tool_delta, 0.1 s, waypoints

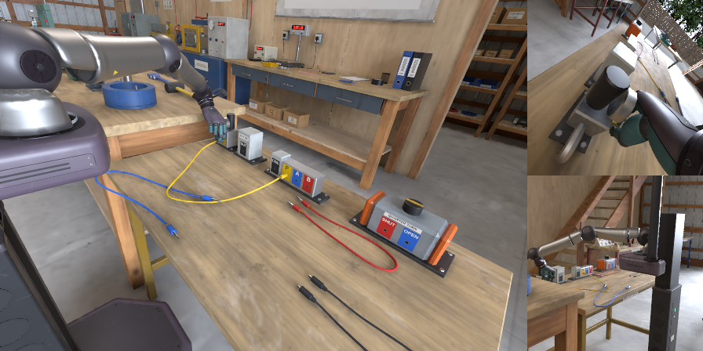R -159 411 1018, 4 100 1, 66 -2 -75, 6, tips 11 38 123, 23 61 126, 2 58 126, -10 43 56, -22 42 51. Base. Camera 460, 4 49 87, 100 -9 0

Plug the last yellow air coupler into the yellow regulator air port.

R493502502501500500494t509531484i498479492m503481490r500500500l500500500 B499500500
